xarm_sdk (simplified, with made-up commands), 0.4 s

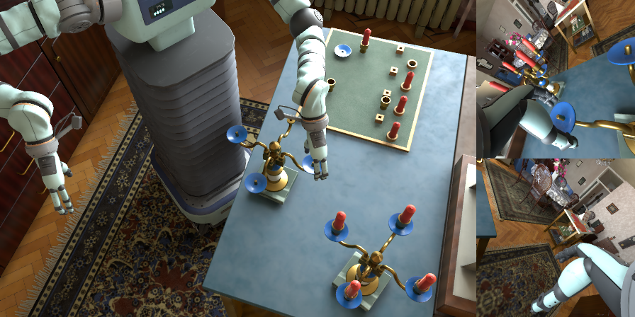R 360 -471 336, 0 0 -100, 90 -43 0, 81, tips 12 -8 104, 17 86 105, 4 87 105. L 585 71 209, -4 0 -100, -95 30 4, 68, tips 13 1 104, 20 -80 105, 5 -79 105. Base. Camera 986 -366 1258, -44 24 -87, 57 82 -6
right.set_servo_cartesian([359.8, -471.3, 336.3, 179.7, 0.0, 64.6])
right.set_gripper_position(850)
right.move_thumb(12.4, -7.6, 103.8)
right.move_index(17.3, 86.3, 105.2)
right.move_middle(4.0, 87.2, 104.8)
left.set_servo_cartesian([584.6, 71.1, 208.9, 177.7, -0.8, -107.2])
left.set_gripper_position(716)
left.move_thumb(12.9, 1.1, 104.4)
left.move_index(19.6, -79.7, 105.4)
left.move_middle(5.0, -79.1, 105.5)
base.move(0.0, 0.0, 0.0)

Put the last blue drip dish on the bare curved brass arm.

right.set_servo_cartesian([359.8, -471.4, 336.3, 179.7, 0.0, 64.6])
right.move_thumb(12.4, -8.1, 103.8)
right.move_index(17.3, 87.0, 104.7)
right.move_middle(3.9, 87.0, 104.8)
left.set_servo_cartesian([577.1, 81.6, 238.4, 177.7, -0.8, -107.2])
left.set_gripper_position(722)
left.move_thumb(12.8, 1.4, 104.4)
left.move_index(19.5, -80.0, 105.4)
left.move_middle(5.0, -79.5, 105.5)
base.move(0.1, -0.1, 0.0)
